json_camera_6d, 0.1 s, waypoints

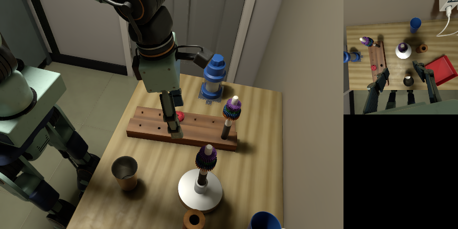R 11 1 592, 20 63 75, -4 77 -63, 80. Base. Camera 808, 1 -64 -77
{"arm": {"position": [0.011, 0.001, 0.592], "rotation": [0.980, -0.098, -0.175, -0.036, 0.772, -0.635], "gripper": 0.080}, "base": [0.000, 0.000, 0.000]}

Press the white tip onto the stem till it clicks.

{"arm": {"position": [0.005, -0.002, 0.592], "rotation": [0.982, -0.084, -0.169, -0.044, 0.769, -0.637], "gripper": 0.080}, "base": [0.000, 0.000, 0.000]}
